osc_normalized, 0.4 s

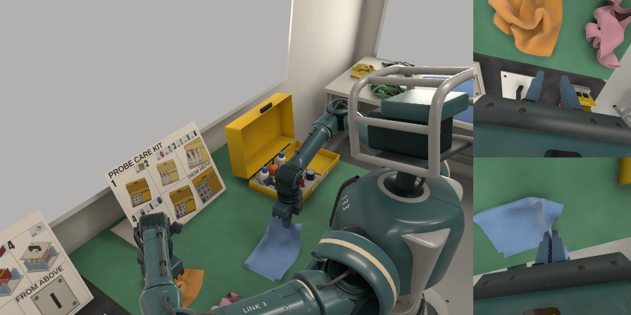R 343 -120 890, 2 -11 -99, 2 -99 11, 3. L 445 323 955, 1 0 -100, -100 0 -1, 30. Base. Camera -57 705 1753, 49 -67 -56, -81 -59 0

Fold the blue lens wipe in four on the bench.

[-0.014, 0.190, 0.012, -0.227, -0.004, 0.000, 1.00, 0.000, 0.000, 0.000, 0.000, 0.000, 0.000, 0.45, 0.000, 0.000, 0.000]
